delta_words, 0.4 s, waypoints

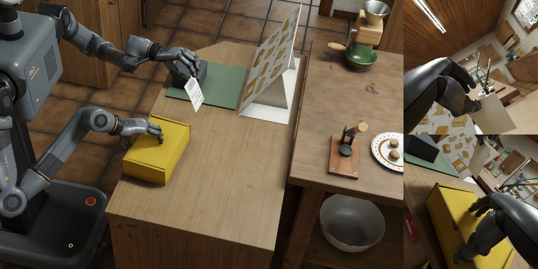R -145 1303 1231, 24 97 8, 90 -26 34, 89, tips 17 -7 123, 28 99 125, 6 99 124, -17 99 121. L 8 1145 1394, 69 63 -37, -61 77 18, 25, tips 17 -24 124, 25 -66 124, 6 -66 125, -14 -66 121. Base. Camera 2179, 3 72 70, 100 -4 0

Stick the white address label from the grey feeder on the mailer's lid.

R right 46 down 2 near 23 ccw 5 tipleft 1 close 3t500503501i500500500m500499501r500498500 L right 1 tipaway 0 close 1t500500500i500500500m500500500r500500500 B500500500
